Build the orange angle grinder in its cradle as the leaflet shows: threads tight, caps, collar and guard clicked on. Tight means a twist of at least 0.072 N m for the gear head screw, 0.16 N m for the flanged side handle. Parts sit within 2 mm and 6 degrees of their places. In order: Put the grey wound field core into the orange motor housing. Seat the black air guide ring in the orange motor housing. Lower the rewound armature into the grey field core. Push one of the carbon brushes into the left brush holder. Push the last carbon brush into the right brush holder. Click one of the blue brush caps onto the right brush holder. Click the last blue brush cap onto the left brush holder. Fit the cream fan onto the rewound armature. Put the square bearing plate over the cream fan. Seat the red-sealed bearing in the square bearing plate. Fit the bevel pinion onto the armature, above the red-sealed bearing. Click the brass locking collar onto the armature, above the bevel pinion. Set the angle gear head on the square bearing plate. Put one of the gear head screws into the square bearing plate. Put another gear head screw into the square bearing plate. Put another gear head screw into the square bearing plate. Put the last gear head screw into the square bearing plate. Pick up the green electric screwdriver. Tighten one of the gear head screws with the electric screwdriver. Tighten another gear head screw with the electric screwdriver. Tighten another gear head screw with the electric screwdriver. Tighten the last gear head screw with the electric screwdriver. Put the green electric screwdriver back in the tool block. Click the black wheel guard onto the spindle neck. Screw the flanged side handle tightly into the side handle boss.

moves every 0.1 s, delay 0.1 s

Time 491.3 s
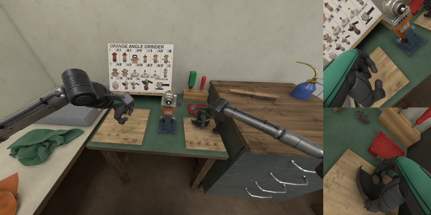C540 R555623364500600496508504600066t515507625i523587626m506588625r490540563l479539557e600562270 L461577326501600501474501403007t518469606i518437608m506456574r490460566l479461559e383557263 E500531

Rt501522498r500500497l501501498
Rr500500497l500500498
R500499499r500500497l500500498
hold
R500498500r500501497l500501498
R500489500501500500500
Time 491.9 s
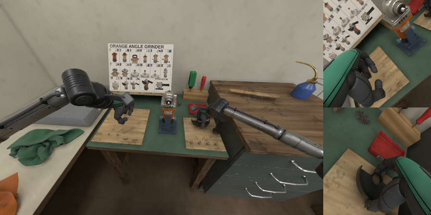C540 R555623364500600496508504600065t515507625i524586625m506587625r490540559l479540554e600562270 L461578326501600501474501403007t518469606i518437608m506456574r490460566l479461559e383557263 E500531

R500479499502500500500
R499470497507500500500r500501499l500501498
R497465496513500499500e515489488
R494458492520500498500e518489483
R489451488524500498500r500501499e518491480
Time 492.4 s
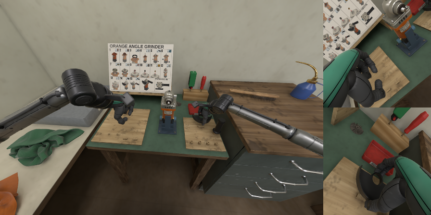C540 R554611363500600507508493599065t515507625i524586625m506587625r490542557l478542551e605559267 L461578326501600501474501403007t518469606i518437608m506456574r490460566l479461559e383557263 E500531

R482448483527500498500e515495481
R476447479529500497500
R468451475530500497500
R462457473530500498500
R457465470530500498500
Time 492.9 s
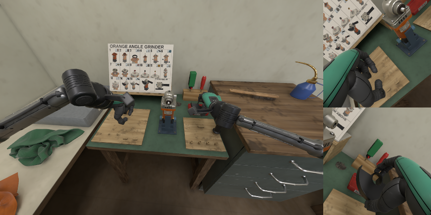C540 R544583355505584555507445583065t515507625i524586625m506587625r490543556l478542550e611557259 L461578326501600501474501403007t518469606i518437608m506456574r490460566l479461559e383557263 E500531

R454472468530500497500e479526513
R451481468530500497500e471530517
R450489470529500498500e464533517
R451499473527501498500e460534516
R454509476526501498500e458531514
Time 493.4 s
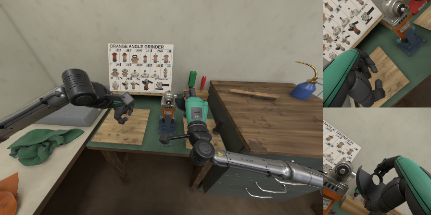C540 R520568340507542590504409542065t515506625i524586625m506587625r490543556l478542550e599571265 L461578326501600501474501403007t518469606i518437608m506456574r490460566l479461559e383557263 E500531

R462519485523500498500
R472524494519500498500
R484520504512500498500
R493511509506500499500
R499504508
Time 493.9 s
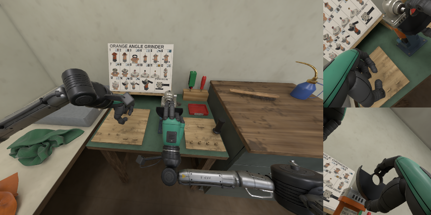C540 R502575334509505600501400505065t515506625i524586625m506586625r490543556l478542550e581583270 L461577326501600501474501403007t518469606i518437608m506456574r490460566l479461559e383557263 E500531

R500501503
hold
hold
R500500501500499500500
R500500503
R500500505
